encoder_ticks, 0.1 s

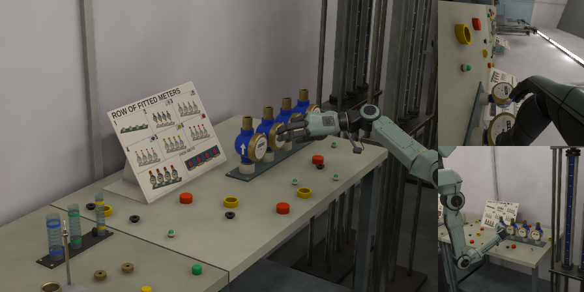R joints -3 -6 116 68 -61 -113, 557 221 118, 79 37 -49, -18 90 40, 87, tips 19 5 149, 31 111 150, 8 112 150, -13 49 80. Torso joints 650. Base. Camera -1157 1572 941, 79 -49 -37, -53 -85 0
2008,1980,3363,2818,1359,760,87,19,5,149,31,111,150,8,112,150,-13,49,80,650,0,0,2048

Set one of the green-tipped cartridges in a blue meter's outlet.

1965,1974,3417,2682,1349,933,68,19,16,149,31,101,150,8,101,150,-13,48,81,650,0,0,2048
